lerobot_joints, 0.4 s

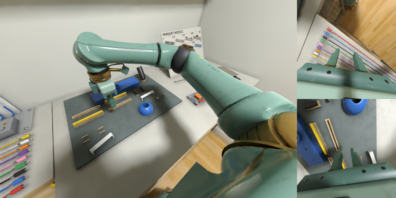R joints 109 26 -82 95 136 -124 24, 545 -99 98, -1 -2 -100, -100 2 1, 26. L joints 147 71 -114 115 148 -120 107, 459 354 159, 0 0 -100, -39 92 0, 43. Torso joints 170. Base. Head -37 44. Camera 212 -49 405, 57 -43 -70, -60 -80 0
{"right_j1.pos": 109.0, "right_j2.pos": 25.8, "right_j3.pos": -81.7, "right_j4.pos": 94.8, "right_j5.pos": 135.8, "right_j6.pos": -124.2, "right_j7.pos": 23.9, "right_grip.pos": 23, "left_j1.pos": 147.4, "left_j2.pos": 70.7, "left_j3.pos": -114.0, "left_j4.pos": 115.2, "left_j5.pos": 148.5, "left_j6.pos": -120.3, "left_j7.pos": 106.6, "left_grip.pos": 39, "t1.pos": 170.3, "forward.pos": 0.0, "left.pos": 0.0, "turn_left.pos": 0.0, "pan.pos": -36.8, "tilt.pos": 44.2}

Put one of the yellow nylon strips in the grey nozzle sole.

{"right_j1.pos": 106.9, "right_j2.pos": 7.8, "right_j3.pos": -80.2, "right_j4.pos": 74.1, "right_j5.pos": 130.1, "right_j6.pos": -124.2, "right_j7.pos": 19.5, "right_grip.pos": 23, "left_j1.pos": 147.7, "left_j2.pos": 70.8, "left_j3.pos": -114.0, "left_j4.pos": 115.2, "left_j5.pos": 148.8, "left_j6.pos": -120.5, "left_j7.pos": 106.8, "left_grip.pos": 39, "t1.pos": 169.1, "forward.pos": 0.0, "left.pos": 0.0, "turn_left.pos": 0.0, "pan.pos": -36.8, "tilt.pos": 44.2}
